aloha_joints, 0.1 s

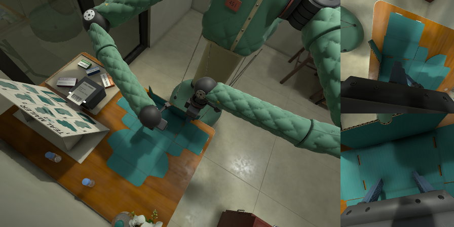R joints 65 36 -85 103 85 -93 67, 652 -85 768, -34 0 -94, 0 100 0, 80. L joints 82 36 -103 127 63 -81 5, 586 44 849, 20 0 -98, 98 0 20, 0. Torso joints 673. Base. Camera 966 66 1565, -44 -14 -89, -51 85 12
[1.438, 0.636, -1.795, 2.214, 1.091, -1.413, 0.082, 0.00, 1.126, 0.623, -1.479, 1.791, 1.491, -1.616, 1.161, 0.73, 0.673, 0.000, 0.000, 0.000]

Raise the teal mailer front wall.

[1.462, 0.660, -1.767, 2.105, 1.246, -1.380, -0.073, 0.00, 1.136, 0.673, -1.494, 1.921, 1.348, -1.560, 1.232, 0.73, 0.673, 0.000, 0.000, 0.000]
